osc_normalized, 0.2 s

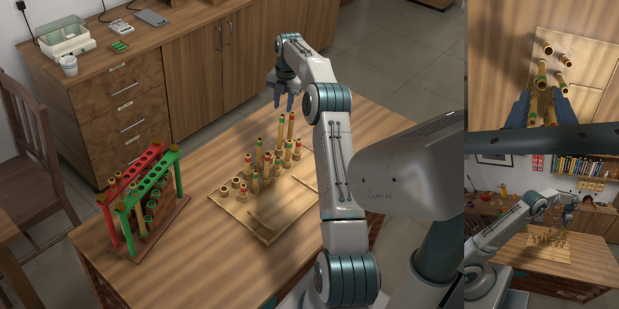R 567 -452 228, 0 0 -100, -97 -25 0, 32. Base. Camera -96 516 1119, 49 -53 -69, -74 -68 0

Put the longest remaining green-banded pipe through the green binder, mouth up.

[-0.003, -0.019, -0.066, 0.000, 0.000, 0.000, 0.41, 0.000, 0.000, 0.000]
